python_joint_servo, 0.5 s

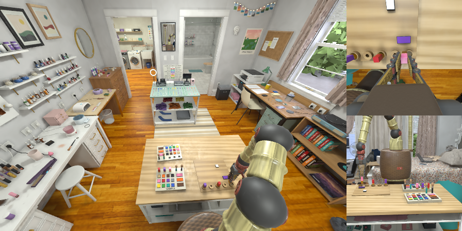R joints 52 31 35 94 0 20 -42, 353 -407 106, 0 0 -100, -16 -99 0, 19. Torso joints 387. Base. Camera 58 162 1093, 76 -20 -61, -25 -97 0
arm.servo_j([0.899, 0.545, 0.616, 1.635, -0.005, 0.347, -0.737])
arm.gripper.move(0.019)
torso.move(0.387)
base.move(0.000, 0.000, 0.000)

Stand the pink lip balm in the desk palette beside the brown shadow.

arm.servo_j([0.669, 0.521, 0.625, 1.659, 0.006, 0.342, -0.519])
arm.gripper.move(0.010)
